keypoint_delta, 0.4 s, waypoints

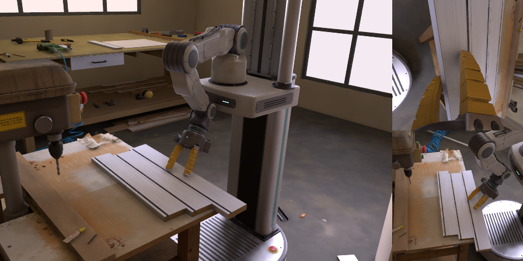R -36 585 1115, -33 78 -54, -47 -63 -62, 63. Camera 599, 1 36 93, 100 -3 0

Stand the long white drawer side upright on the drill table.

R502494495501491490507511511
